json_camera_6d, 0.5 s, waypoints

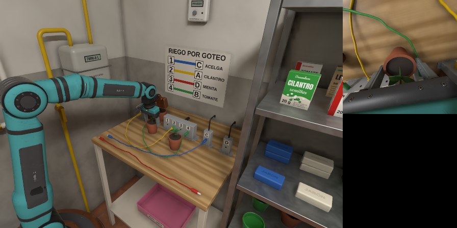R -117 53 1166, 8 81 58, -81 -29 52, 81. Camera 654, 2 -89 -46
{"arm": {"position": [-0.117, 0.053, 1.166], "rotation": [-0.587, 0.507, -0.632, -0.805, -0.286, 0.519], "gripper": 0.081}}

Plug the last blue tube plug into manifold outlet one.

{"arm": {"position": [-0.129, 0.056, 1.147], "rotation": [-0.570, 0.511, -0.644, -0.818, -0.279, 0.503], "gripper": 0.102}}
